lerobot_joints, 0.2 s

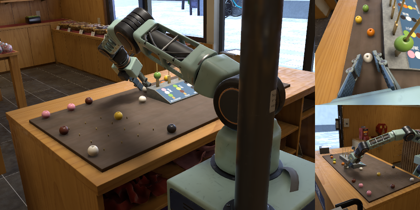R joints -6 68 -34 50 -11 49 75, 754 -273 40, 21 -65 -73, -95 -30 0, 36. Torso joints 300. Base. Camera -352 532 468, 74 -58 -35, -63 -77 -5
{"j1.pos": -5.7, "j2.pos": 68.5, "j3.pos": -34.3, "j4.pos": 49.7, "j5.pos": -10.7, "j6.pos": 48.8, "j7.pos": 75.4, "grip.pos": 26, "t1.pos": 299.9, "forward.pos": 0.0, "left.pos": 0.0, "turn_left.pos": 0.0}

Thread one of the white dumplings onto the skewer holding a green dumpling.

{"j1.pos": -5.8, "j2.pos": 68.5, "j3.pos": -34.3, "j4.pos": 49.7, "j5.pos": -10.7, "j6.pos": 48.8, "j7.pos": 75.5, "grip.pos": 17, "t1.pos": 299.9, "forward.pos": -0.1, "left.pos": -0.2, "turn_left.pos": 0.0}
